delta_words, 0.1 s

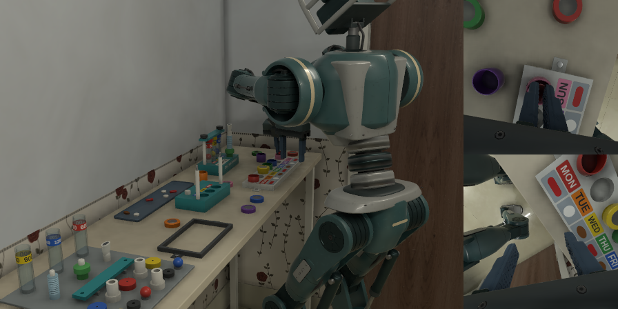R 195 455 1676, 1 100 0, -72 1 69, 64. L 180 504 1961, 10 97 24, 93 0 -38, 8. Base. Camera 557, 0 26 97, 100 1 0

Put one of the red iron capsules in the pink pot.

R right 0 L down 1 near 1 tipaway 0 close 1 B500500500
